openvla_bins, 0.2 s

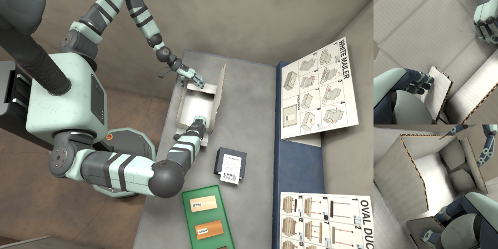R 59 16 966, 17 39 91, 13 -92 37, 0, tips 13 31 103, 17 41 104, 4 41 105, -10 44 100. L 27 -189 1003, 29 61 74, -88 -14 46, 81, tips 12 14 101, 17 -93 102, 3 -93 104, -10 -93 101. Base. Camera 1744, 5 -38 -92

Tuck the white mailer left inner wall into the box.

128 128 128 128 128 128 0 128 128 128 128 128 128 128 128 128 128 128 128 137 127 130 135 131 143 255 128 122 130 128 131 130 128 129 129 128 128 128 128 128 128
